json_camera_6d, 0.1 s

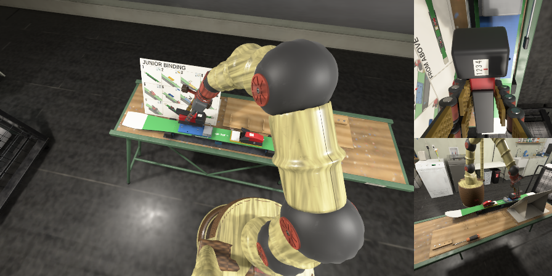R -88 -110 880, -42 34 84, -20 87 -45, 28. Base. Camera 874, 0 -46 -89
{"arm": {"position": [-0.088, -0.110, 0.880], "rotation": [0.884, 0.358, 0.302, -0.198, 0.869, -0.453], "gripper": 0.028}, "base": [0.000, 0.000, 0.000]}

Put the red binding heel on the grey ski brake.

{"arm": {"position": [-0.091, -0.090, 0.873], "rotation": [0.880, 0.362, 0.307, -0.198, 0.867, -0.457], "gripper": 0.000}, "base": [0.000, 0.000, 0.000]}
